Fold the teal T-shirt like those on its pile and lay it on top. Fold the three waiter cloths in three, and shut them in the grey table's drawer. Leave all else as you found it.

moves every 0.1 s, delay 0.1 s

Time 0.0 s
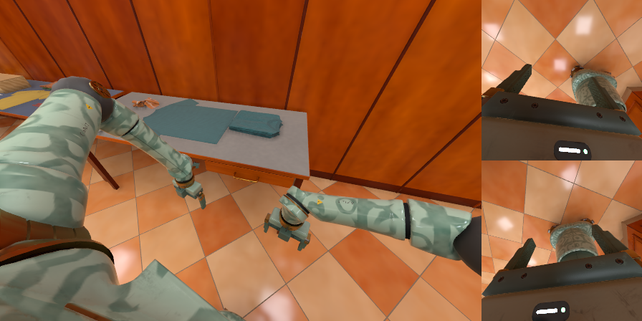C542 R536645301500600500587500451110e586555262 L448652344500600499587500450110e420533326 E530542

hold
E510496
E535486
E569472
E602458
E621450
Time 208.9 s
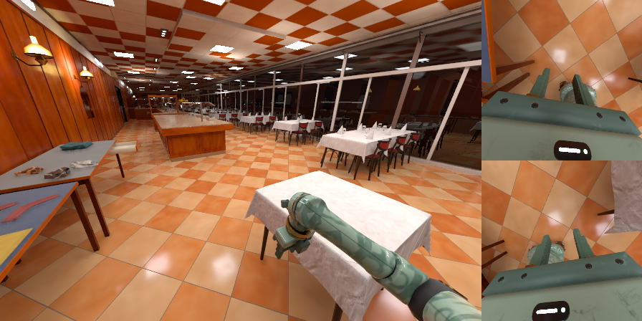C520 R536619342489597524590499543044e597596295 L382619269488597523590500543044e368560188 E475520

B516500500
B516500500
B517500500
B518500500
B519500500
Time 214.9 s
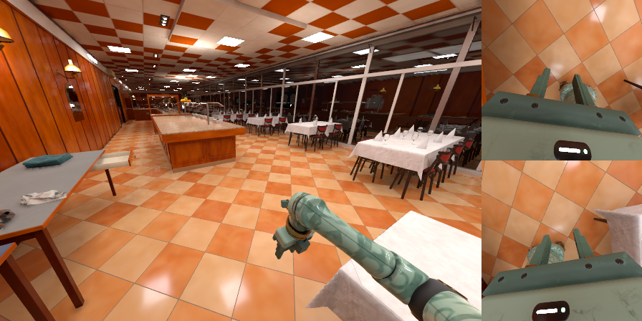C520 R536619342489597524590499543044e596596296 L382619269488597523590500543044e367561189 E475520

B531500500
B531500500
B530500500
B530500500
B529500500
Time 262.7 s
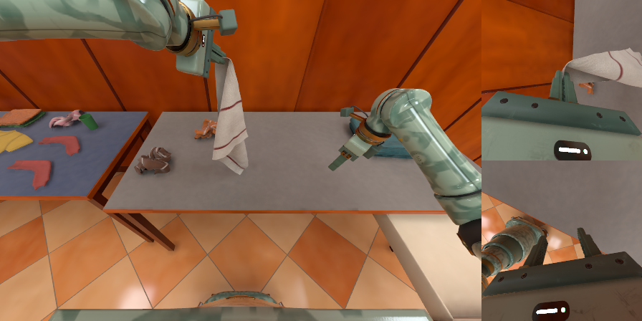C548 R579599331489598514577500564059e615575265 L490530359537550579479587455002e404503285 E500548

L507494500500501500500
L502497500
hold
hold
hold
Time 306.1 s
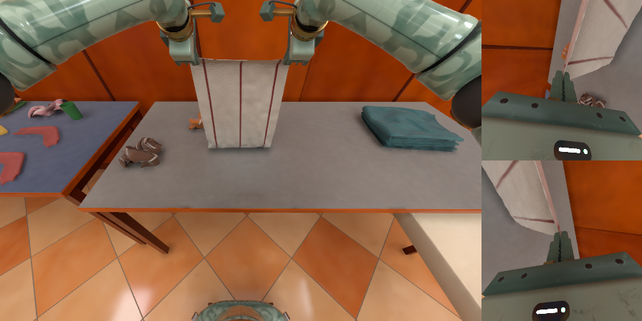C548 R534539375500571570501430571002e588524294 L467540375500571570500570429002e412519293 E500548

R500515481493500500500 L500514481493500500500
R500515481493500500500 L500515481493499500500
R500516481494500500500 L500517481494499500500
R500517481494500500500 L500518481494500500500
R500519481495500500500 L500518481495501500500
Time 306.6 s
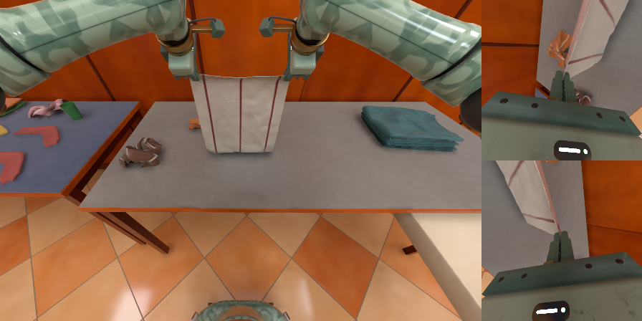C548 R533548365500579562501438579002e592525292 L467548366500579562500562421002e409520292 E500548

R499519481495500500500 L500518481495500500500
R500520481494500500500 L500520481495500500500
R500520481494500500500 L500521481494500500500
R500521481495500500500 L500521481494500500500
R500521481495500500500 L500520481495500500500
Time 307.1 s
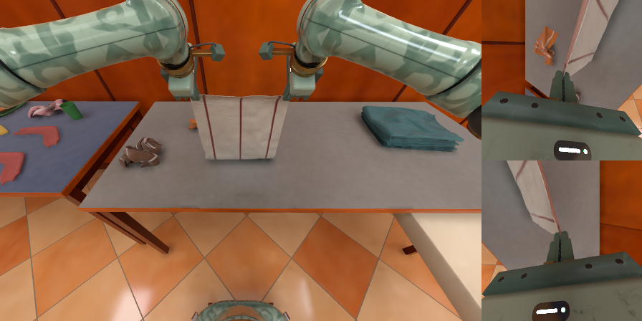C548 R533558356500584554501446584002e596528291 L467559356500584554500554416002e405523291 E500548

R500520481494500500500 L500520481495500500500
R499520480494500500500 L500520481494500500500
R499520480495500500500 L500520481494500500500
R500519481495500500500 L500519481495500500500
R500518481495500500500 L500518481495500500500
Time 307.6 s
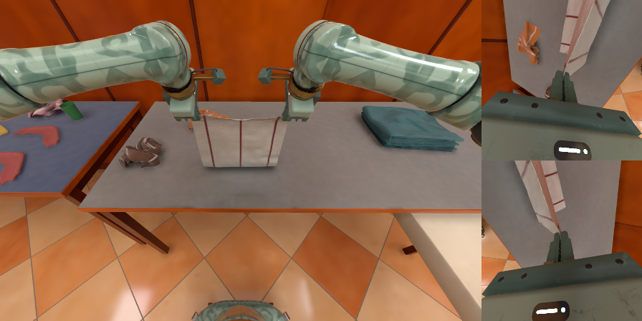C548 R533569346500588547501453588002e599531290 L467569347500588547500547412002e402526290 E500548

R500516481495500500500 L500517481495500500500
R500515481495500500500 L500516481495500500500
R500514481494500500500 L500514481495500500500
R499513481495500500500 L500513481495500500500
R499512481495500500500 L500512481495500500500
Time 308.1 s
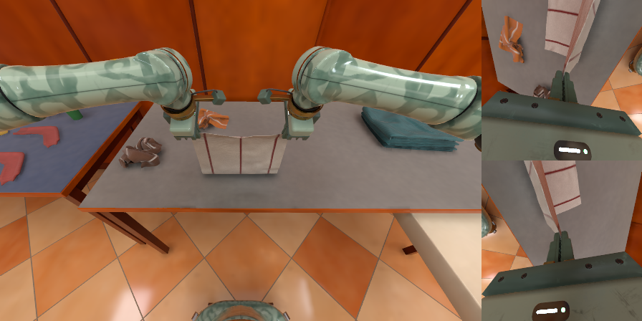C548 R533577337500592539501461592002e601533289 L467578337500592539500539408002e400528289 E500548

R500510481495500500500 L500510481495500500500
R500508481495500500500 L500508481495500500500
R500507481496500500500 L500506482496500500500
R500505482496500500500 L500505482496500501500
R500504482496500500500 L500504482496500501500
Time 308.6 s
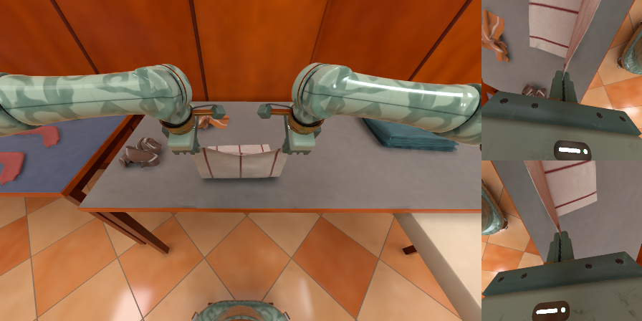C548 R533583326500595531501469595002e603534287 L467583327500595532500532405002e398528288 E500548

R500503482496500500500 L500504482496500500500
R500503482496500500500 L500503482496500500500
R500503482497500499500 L500503482497500500500
R500502483497500499500 L500502483497500500500
R500502484497500500500 L500502484497500500500
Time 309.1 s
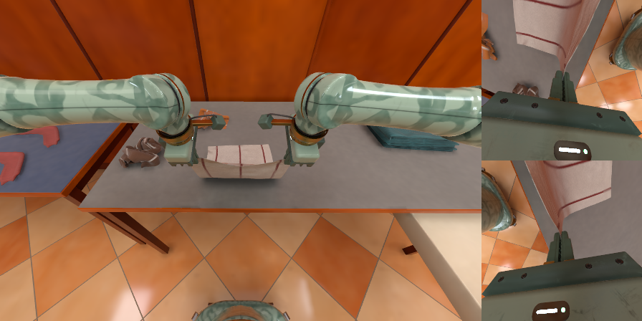C548 R533584318500596527501473596002e604532287 L467584318500596527500527404002e397527287 E500548

R500501485497500500500 L500502485497500500500
R500501485497500500500 L500501486497500500500
R499501486497500500500 L500500486
R499501488 L500500487498500500500
R500500489498500500500 L500501489497500500500
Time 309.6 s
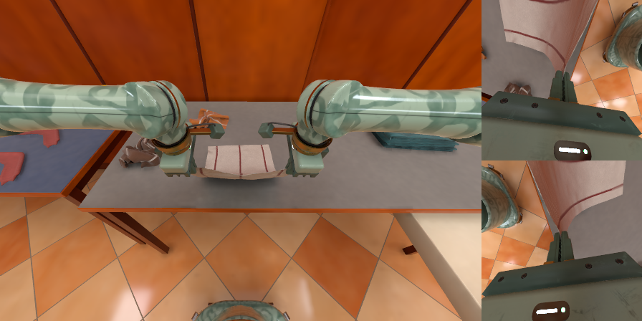C548 R533585311500598522501478598002e604531286 L467585311500597523500523403002e396526287 E500548

R500499492 L500500493
hold
hold
hold
R500500497 L500500497
R500500493499500500500 L500500494
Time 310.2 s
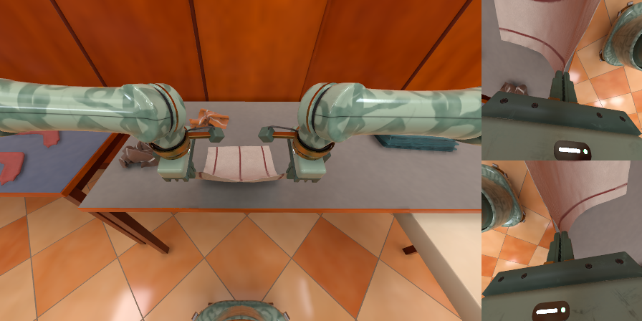C548 R533585308500598521501479598002e604531286 L467585309500598520500520402002e396526286 E500548

R500499489 L500499491
R500499487499500500500 L500499490499500500500
R500500486 L500500488
R500500485498500500500 L500500487498500500500
R500500484 L500499487
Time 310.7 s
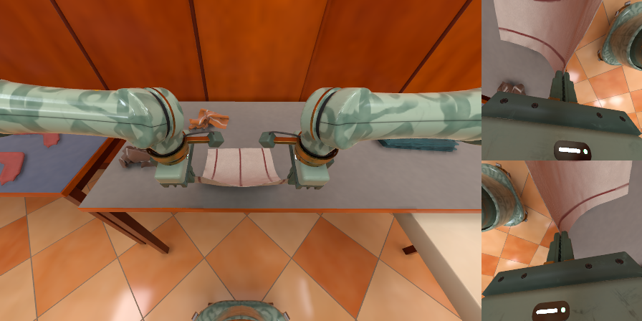C548 R533585302500598520501480598002e605529285 L467586304500598520500520402002e396525286 E500548

R500500484498500500500 L500499487
R500499486 L500500488499500500500
R500499487 L500500489
R500500489499500500500 L500500491499500500500
R500500491 L500499493
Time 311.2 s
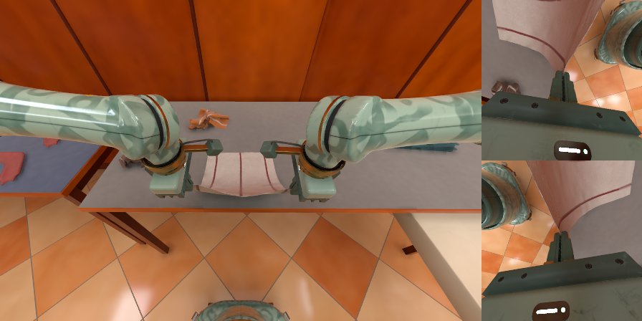C548 R533585295500598518501482598002e605528285 L467585298500598518500518402002e396524286 E500548

R500500494 L500499496499500500500
hold
hold
R500499500
hold
R500501500 L500502499
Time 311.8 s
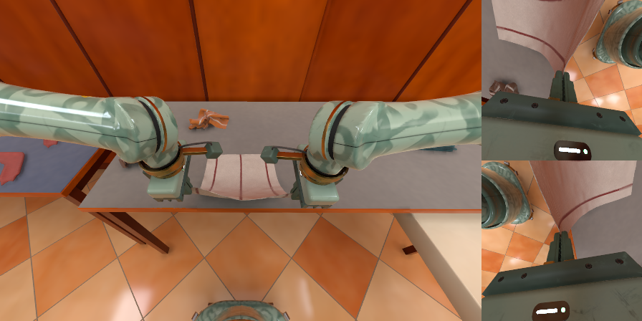C548 R533585293500599517501483599002e605528285 L467585297500598517500517402002e396524285 E500548

R500505501499500500500 L500505499499500500500
R499508502498500500500 L500509500498500500500
R499510503497500500500 L500511501497500500500
R500512504497500500500 L500513501497500500500
R500513505497500500500 L500513501497500500500
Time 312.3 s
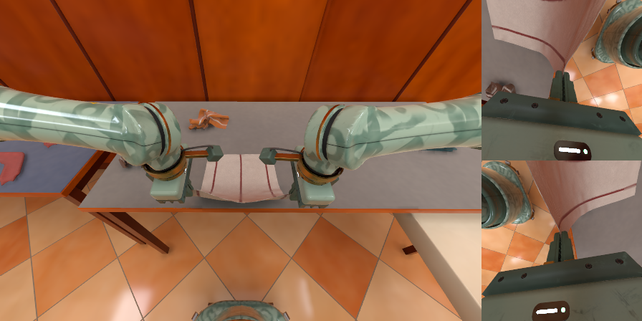C548 R532589295500599514501486599002e605531286 L467589297500599514500514401002e396527286 E500548

R500514506497500500500 L500514502497500500500
R500514506497500500500 L499515503497500500500
R500515507497500500500 L499516503496500500500
R500516508496500500500 L500516504496500500500
R500516509496500501500 L500516505496500500500
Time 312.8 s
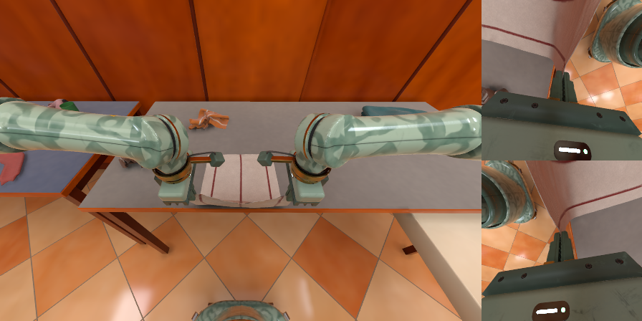C548 R533597298500600508501492600002e604537286 L467597299500600508500508400002e396533287 E500548

R500516510496500501500 L500517506495500500500
R500515511495500500500 L500516508494500500500
R500515513494500500500 L500516510494500500500
R500516515493500500500 L500515513493500499500
R500516516493500500500 L500515515493500499500
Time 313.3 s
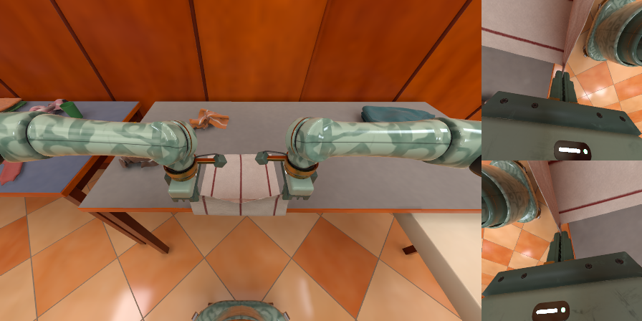C548 R533605304500600499501501600002e602544287 L467606303500600498500498400002e398540289 E500548

R500515516493500500500 L500514516493500500500
R500514517493500500500 L500514517493500500500
R500514517493500501500 L500514517493500500500
R500514517493500501500 L499514517493500500500
R500514516494500500500 L499514516494500500500
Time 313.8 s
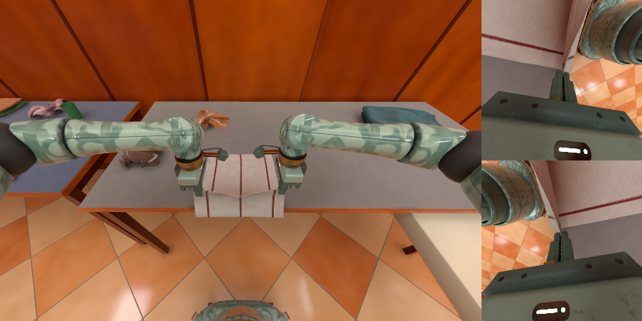C548 R533613313499599485501515599002e597549290 L467614312500599485500485401002e403545291 E500548

R500514516494500500500 L500513515494500500500
R500513515494500500500 L500513514494500500500
R500512515494500500500 L500512514495500500500
R500512514495500500500 L499512513495500500500
R500512513495500500500 L500511512495500500500
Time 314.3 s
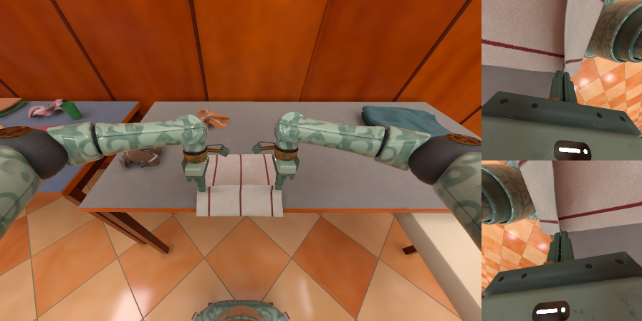C548 R532621321499596473501527596002e589554293 L467621320500597474500474403002e410550294 E500548

R500511512496500500500 L500510512495500500500
R500510512496500500500 L500509512496500501500
R500508511496500500500 L499508510496500501500
R499507510496500500500 L500508509497500500500
R500507509497500500500 L500507508497500500500
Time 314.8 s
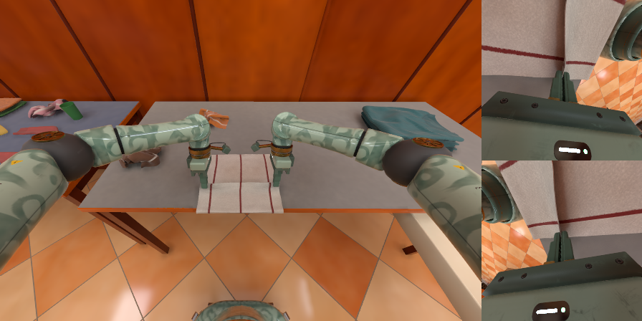C548 R532626328499594466501534594002e580557295 L467626326500594466500466406002e419554296 E500548

R500507508497500500500 L500506507497500500500
R501505505 L500504505
R500502502
hold
hold
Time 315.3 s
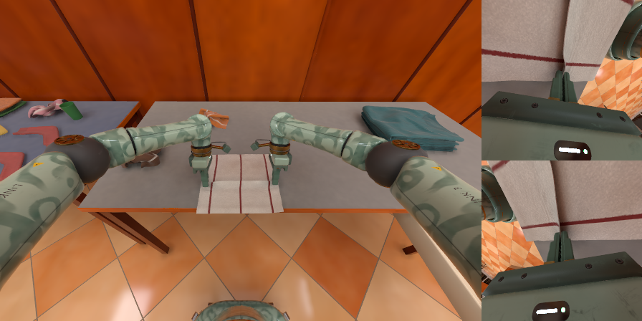C548 R533629331499593462501538593002e575559296 L467629329500593463500463407002e423556296 E500548

hold
R500499500500500500510 L500499500499500500510
R500498501500500500520 L500499501500500500520
R500498501 L500498502500500500500
R500497502 L500497502
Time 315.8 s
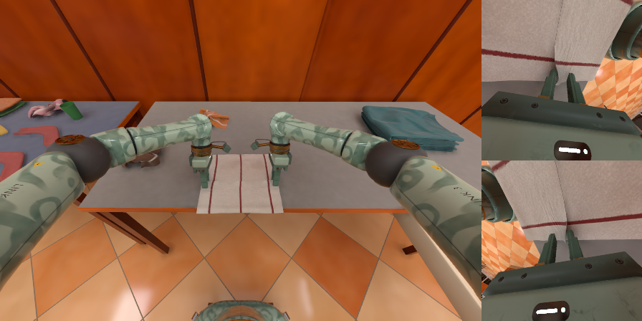C548 R533628331499593462501538593022e575559296 L467628329500593463500463407022e423556296 E500548

R500496502 L500496502
R500495503500500500504 L500495503500500500504
R500491505 L500491505
R499486507 L500486507
R500486505503500500500 L500486505503500500500
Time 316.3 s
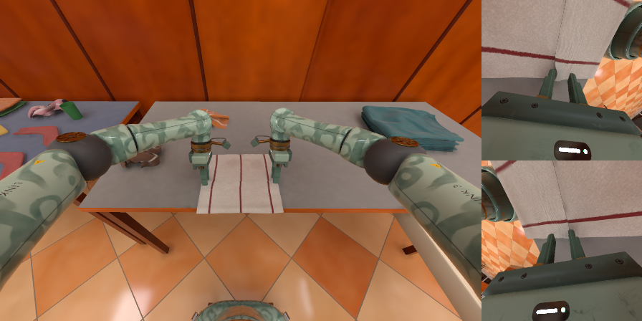C548 R532624334499593462501538593026e573557296 L467625332500593462500462407026e424554297 E500548

R500488502505500500503 L500489502505500500503
R500489499507500500500 L500490499507500500500
R499489498508500500500 L500489498508500500500
R499488497509500499500 L499488498509500500500
R499487497509500500504 L500487498509500500504
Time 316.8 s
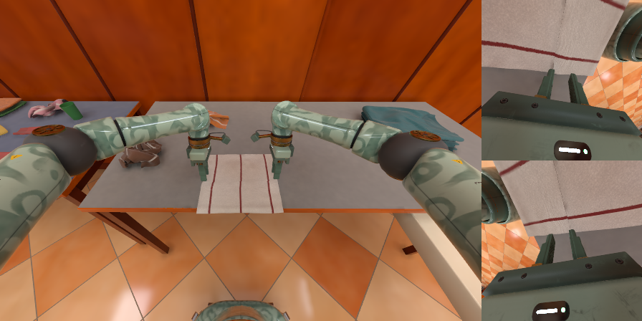C548 R532618334500597476501524597033e581553296 L467618332500597476500476403033e417550296 E500548

R498487496510500500500 L500487497510500500500
R499488495510500500500 L501488497511500500500
R499490494511500500500 L500490496511500500500
R499492494512500500504 L500491496512500500504
R499495493513500500500 L500494495513500500500
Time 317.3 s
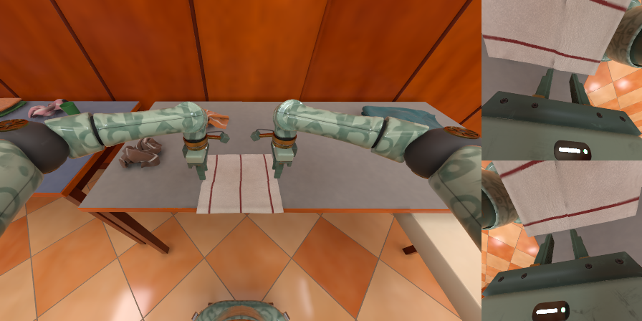C548 R532613332500600494501506600037e590549293 L467613331500600494500494400037e408546294 E500548

R500497491513500500500 L500497493513500500500e485495494
R500499488513500500500 L500500490514500500500e484497493
R500500485514500500504 L500500487514500500504e485498493
R499501481515500500500 L500500483515500500500
R499501477515500500500 L500500479515500500500
